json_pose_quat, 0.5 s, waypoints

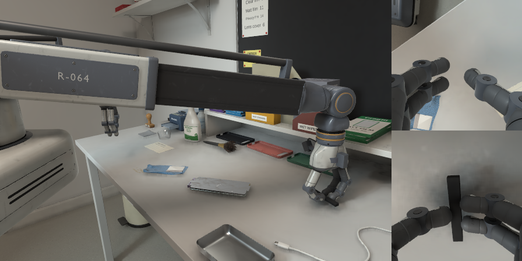R 321 -793 774, 0 0 -100, 52 -86 0, 7, tips 0 -13 129, 12 11 130, -12 11 130. L 549 -144 890, 2 0 -100, 99 17 2, 15, tips 0 17 146, 12 -15 147, -12 -16 147. Camera -303 -603 1138, 94 18 -28, 17 -98 -6
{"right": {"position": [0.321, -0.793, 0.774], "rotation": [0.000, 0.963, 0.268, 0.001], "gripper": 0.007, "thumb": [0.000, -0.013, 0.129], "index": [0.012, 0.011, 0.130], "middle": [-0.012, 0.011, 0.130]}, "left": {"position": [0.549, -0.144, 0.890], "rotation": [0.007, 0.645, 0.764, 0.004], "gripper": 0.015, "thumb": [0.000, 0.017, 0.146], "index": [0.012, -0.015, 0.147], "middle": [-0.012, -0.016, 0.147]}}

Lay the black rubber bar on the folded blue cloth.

{"right": {"position": [0.320, -0.793, 0.784], "gripper": 0.000, "thumb": [0.000, -0.011, 0.128], "index": [0.012, 0.009, 0.129], "middle": [-0.012, 0.008, 0.129]}, "left": {"position": [0.549, -0.144, 0.889], "thumb": [0.000, 0.016, 0.146], "index": [0.012, -0.016, 0.147]}}
